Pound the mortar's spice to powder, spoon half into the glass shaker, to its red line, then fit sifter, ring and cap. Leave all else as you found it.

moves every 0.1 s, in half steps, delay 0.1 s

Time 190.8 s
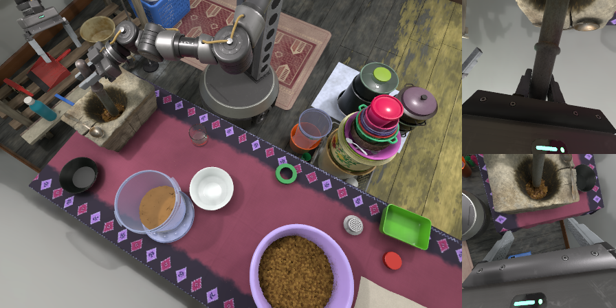C569 R354667405527585455449473418110e404626477 L381651368418535454549500413029e503627374

L490600517e485540523
L472712518e468582550
L488666524e474568542
L522476527e503500497
L548336533e524452467
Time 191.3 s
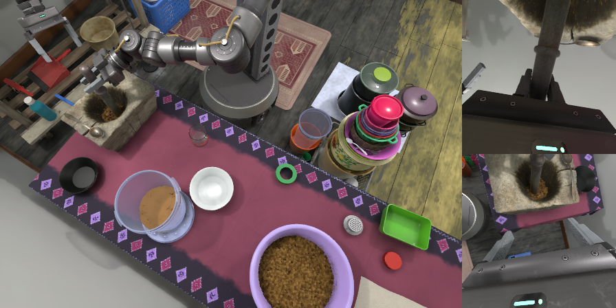C569 R355667405527585455449473418110e404626477 L379668370418533453550500413029e500634379

L553304527e522448467
L554382525e520476482
L531498516e513502494
L488598495e495524512
L458662476e468544534
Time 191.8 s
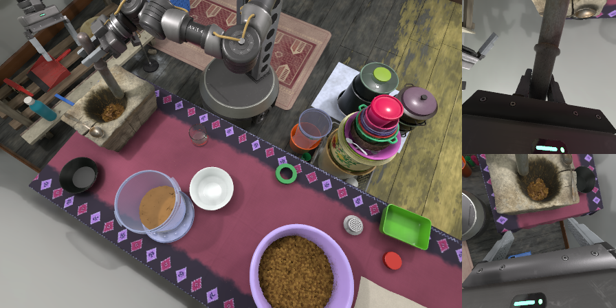C569 R355666406527585455449473418110e404626477 L390644377419535454549500413029e507628373

L453662473e454552545
L470506489e467502517
L490336509e480444487
Re487492506 L502288514e484432479
L505354511
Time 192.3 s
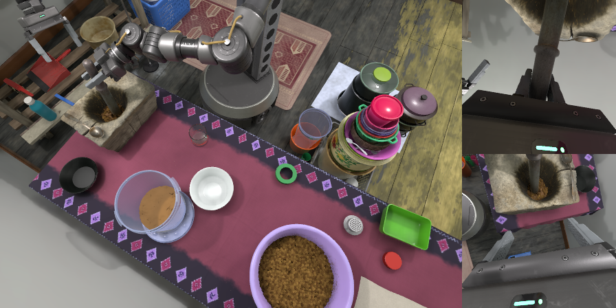C569 R355667405527585455449473418110e404626477 L381658373419535454549499413029e501630376

L498504509
L481636497e483546527
L472722487e470574550
L483610505e471536533
L497404542e479472499
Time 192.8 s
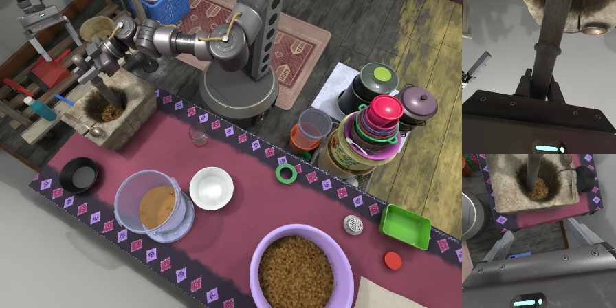C569 R355667405527585455449473418110e404627478 L377665372418535454550501413029e498633379

L507302571e480448489
L505326567e475460498
L510450547e482492509
L506602498e500522508
L501700442e509550516
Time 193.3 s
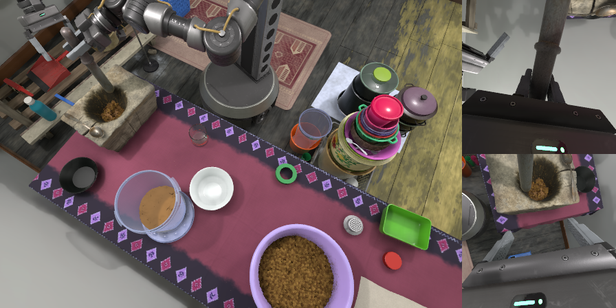C569 R355666406527585455449473418110e404627478 L377643384418535454549500413029e494627379

L502626437e508532508
L499414473e500466485
L496290507e488430478
L493322512e481444491
L500468506e487492506
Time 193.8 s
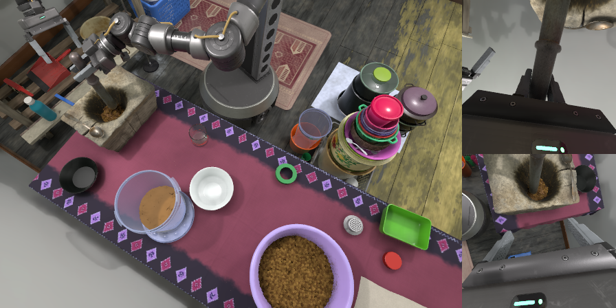C569 R355667405527585455449473418110e404627478 L376649374418534454549500413029e496625377

L500636484e497548519
L502720462e497580534
L510590468e503528510
L512356493e500444477
L513290509e502422468
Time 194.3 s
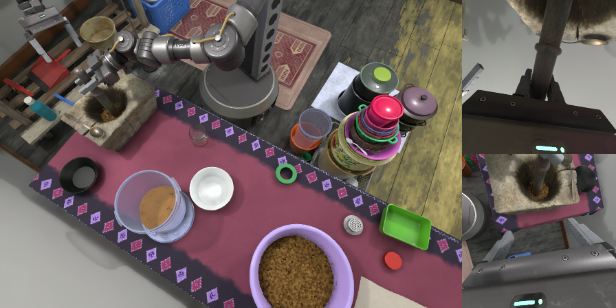C569 R355667405527585455449473418110e404627478 L375667369419534453550499413029e496631380

L508344506
L508452506
L502490501
hold
hold
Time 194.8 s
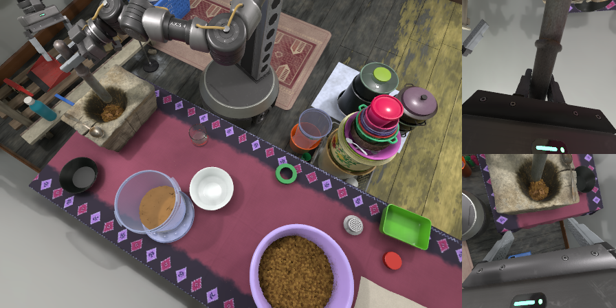C569 R355667405527585455449473418110e404627478 L377641370418534454550500413029e497622375

hold
L507484511
L506486509
hold
hold
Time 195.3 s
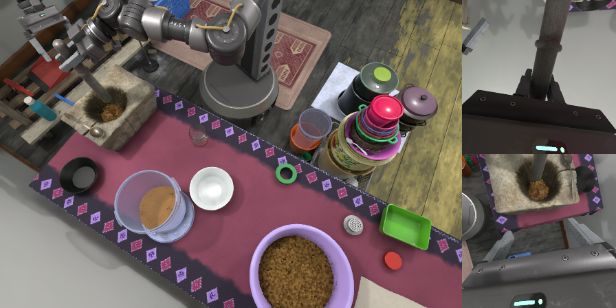C569 R355667405527585455449473418110e404627478 L377640370418534454549500413029e497621375

hold
L506490507
hold
Le492518510
Le493548520
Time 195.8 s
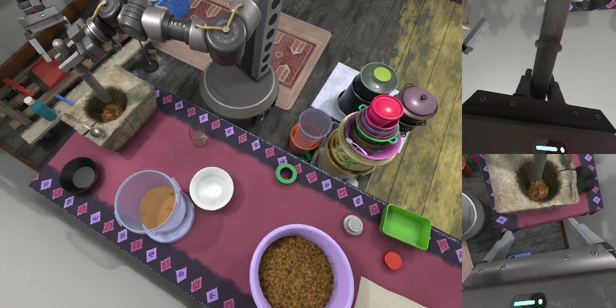C569 R355667405527585455449473418110e404627478 L377640370418534454549500413029e497621375

Le494574533
Le492580539
Le490578546
Le485574552
Le482570557
